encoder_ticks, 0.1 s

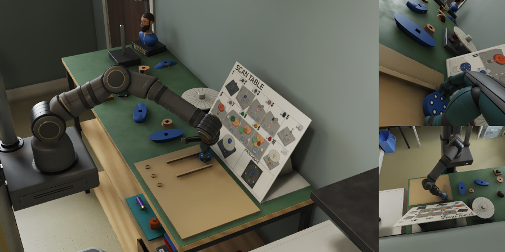R joints 8 57 -42 70 72 84 -121, 528 -178 21, 0 0 -100, 49 87 0, 38, tips 13 13 104, 20 63 105, 5 64 106. Torso joints 516. Base. Camera -102 -1350 1037, 36 75 -56, 90 -44 0
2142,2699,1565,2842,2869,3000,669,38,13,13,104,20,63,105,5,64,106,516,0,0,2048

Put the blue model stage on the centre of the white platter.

2141,2699,1565,2842,2870,3000,668,21,14,29,101,19,57,104,5,58,104,516,0,0,2048
